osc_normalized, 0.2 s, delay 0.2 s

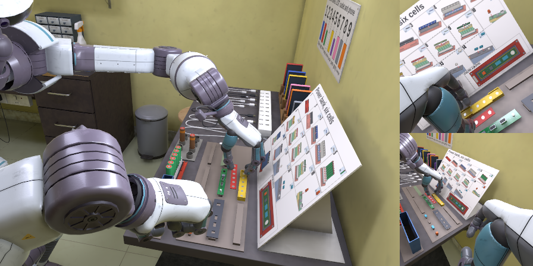R 755 -355 168, -17 25 -95, 85 52 -1, 11, tips 24 36 133, 26 80 135, 9 54 92. L 858 28 50, -3 0 -100, -100 4 3, 30, tips 21 -33 153, 30 -83 155, 6 -83 154. Base. Camera 855 -712 578, -14 86 -50, 98 18 4

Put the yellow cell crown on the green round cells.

[0.000, 0.000, 0.000, 0.000, 0.000, 0.000, 0.82, 0.000, 0.000, 0.000, 0.000, 0.000, 0.000, 0.000, 0.000, 0.000, 0.007, 0.003, -0.002, 0.000, 0.000, 0.000, 0.50, 0.000, 0.000, 0.000, 0.000, 0.000, 0.000, 0.000, 0.000, 0.000, 0.000, 0.000, 0.000]
